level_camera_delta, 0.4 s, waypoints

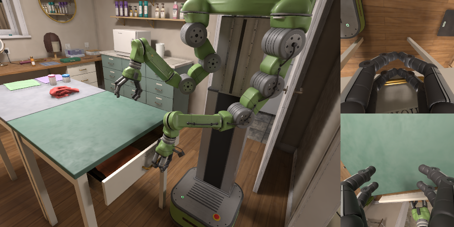R -213 360 905, -29 94 -17, 81 34 48, 80, tips 18 -48 146, 18 48 147, -18 48 146, -18 -48 147. L -19 626 675, -22 97 -7, -53 -18 -83, 0, tips 18 7 146, 18 -5 146, -18 -5 146, -18 7 145. Base. Camera 653, 2 45 89, 100 -5 0

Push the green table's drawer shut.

R499500500500500500499t500500500i500500500m500500500r500500500 L458499528500500500500t500498498i500503499m500504499r500497499 B500500500
